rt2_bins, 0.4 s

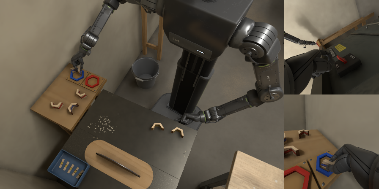R 354 -539 954, 32 23 -92, 63 -78 2, 0, tips 12 31 105, 13 48 105, 6 37 54, -9 35 49, -18 35 44. L 271 120 820, 96 -14 -26, 14 99 0, 0, tips 28 -65 79, 24 -92 102, 4 -33 53, -8 -31 49, -19 -31 46. Base. Camera 691 181 1878, -39 -30 -87, -58 81 -2

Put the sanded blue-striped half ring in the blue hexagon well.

0 129 129 128 120 141 118 255 128 128 128 128 128 128 128 128 129 128 128 129 128 127 129 128 128 128 128 128 128 255 128 128 128 128 128 128 128 128 128 128 128 128 128 128 128 128 128 128
